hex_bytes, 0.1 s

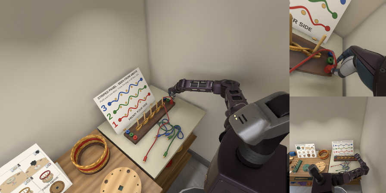R 135 823 852, 1 100 0, -48 0 88, 10, tips 13 23 104, 13 56 105, 5 36 62, -8 34 55, -18 33 49. Base. Camera 908, -5 68 73, 100 8 0

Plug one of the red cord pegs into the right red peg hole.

8007F8804800800800F217FB81B8008017E2801800800800800800800800800800800800800
